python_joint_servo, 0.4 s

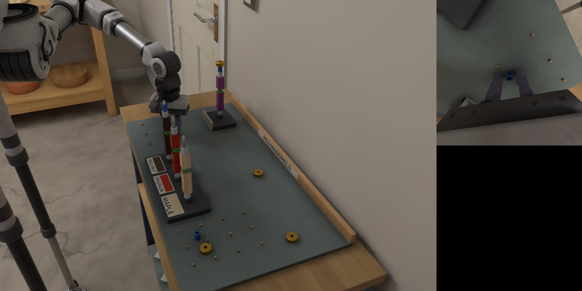R joints -72 96 109 130 98 71 60, 591 59 29, 0 0 -100, -88 48 0, 30. Torso joints 664. Base. Camera 390 -927 685, 28 76 -58, 94 -34 0
arm.servo_j([-1.249, 1.683, 1.906, 2.272, 1.706, 1.244, 1.044])
arm.gripper.move(0.030)
torso.move(0.664)
base.move(0.000, 0.000, 0.000)

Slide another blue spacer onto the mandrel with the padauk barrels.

arm.gripper.move(0.000)
